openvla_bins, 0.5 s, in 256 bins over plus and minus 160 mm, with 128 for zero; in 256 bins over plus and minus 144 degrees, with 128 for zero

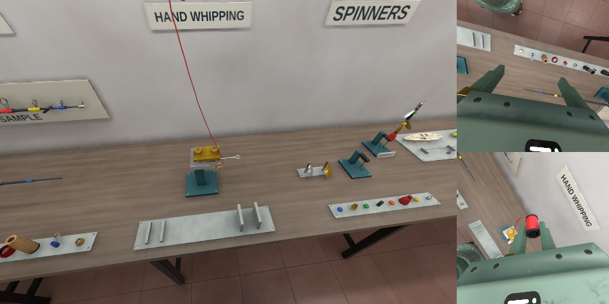R -51 -245 234, -43 11 89, 22 -95 22, 26. L -465 76 265, 0 71 71, -99 10 -10, 110. Base. Head -8 45. Camera 524, 0 -71 -71

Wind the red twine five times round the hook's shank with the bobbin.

126 121 120 128 128 128 3 128 128 128 128 128 128 255 128 128 128 128 128
